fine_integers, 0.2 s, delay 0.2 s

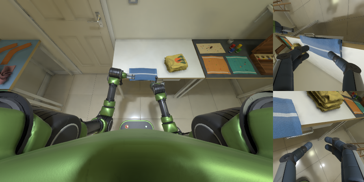R 513 -230 822, 52 -57 -64, -34 -82 45, 33, tips 0 -26 145, 12 24 147, -12 24 147. L 557 51 877, 29 -66 -69, 41 74 -53, 50, tips 0 34 145, 12 -33 147, -12 -33 147. Base. Head 0 66. Camera 92 0 1602, 41 0 -91, 0 -100 0
51268,-23037,82188,24102,-2448,8494,3288,0,-2558,14539,1151,2444,14655,-1152,2435,14659,55657,5108,87670,4099,25227,-9120,4964,0,3392,14546,1152,-3275,14697,-1151,-3288,14662,0,0,0,-14,11517

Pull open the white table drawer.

50394,-23693,78478,22387,1563,9719,3269,0,-2608,14499,1151,2432,14661,-1151,2423,14665,54814,4613,87555,-636,24362,-10129,4973,0,3417,14549,1151,-3240,14691,-1152,-3253,14656,3,-2,0,-11,11517
